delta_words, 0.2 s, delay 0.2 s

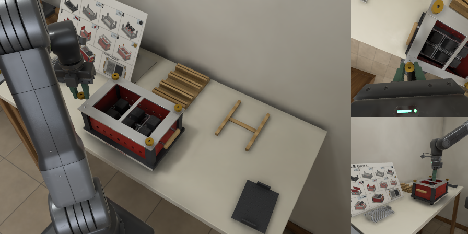R -283 790 721, 1 100 -1, 100 -1 -6, 25. Base. Camera 984, 1 78 63, 100 -2 0

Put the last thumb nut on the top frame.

R right 1 down 23 near 4 ccw 10 close 24 B500500500
